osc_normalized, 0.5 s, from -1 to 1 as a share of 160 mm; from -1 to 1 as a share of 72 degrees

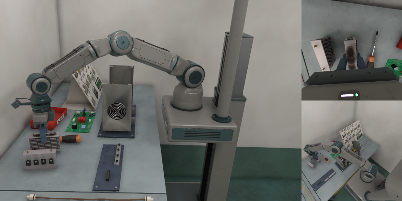R 671 290 75, 0 -1 -100, 18 -98 1, 29. Base. Camera 320 1250 639, -6 -92 -38, -100 4 6

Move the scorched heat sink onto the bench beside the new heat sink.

[0.006, -0.003, -0.069, 0.000, 0.000, 0.000, 0.62, 0.000, 0.000, 0.000]
